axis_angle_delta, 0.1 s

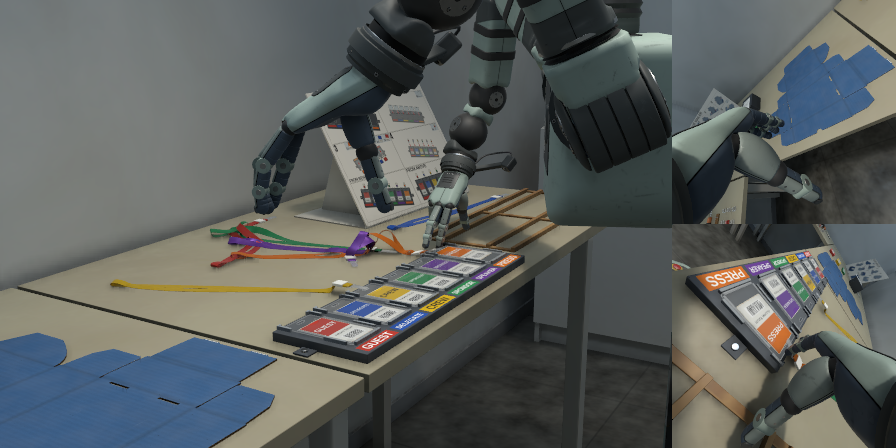R 279 -362 26, -2 -4 -100, 39 92 -5, 81, tips 11 -23 97, 11 85 105, 4 120 94, -8 34 55. L 328 456 271, 0 0 -100, -100 0 0, 81, tips 13 10 103, 18 -89 104, 3 -90 105, -11 -90 102. Base. Camera 173 1155 427, 20 -95 -24, -98 -20 -2

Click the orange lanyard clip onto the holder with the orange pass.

right position: -0.8 0.8 -0.3; rotation: -0.07 0.65 0.76 1.0; thumb: 0.0 0.0 0.0; index: 0.3 -0.3 0.1; ring: 0.0 0.0 0.0
left position: -0.1 0.0 0.0; rotation: -0.97 0.25 0.03 0.1
base: 0.0 0.0 0.0
